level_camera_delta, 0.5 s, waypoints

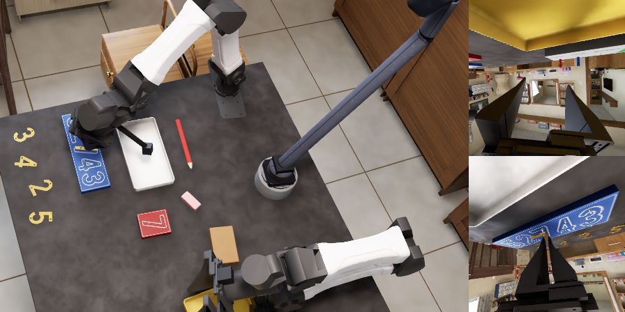R -113 1303 770, -59 80 -1, 1 0 -100, 7. L 141 1252 380, -89 44 -10, -2 -25 -97, 75. Camera 1339, 15 85 51, 98 -18 0

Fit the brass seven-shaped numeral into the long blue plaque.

R499505500500500501493
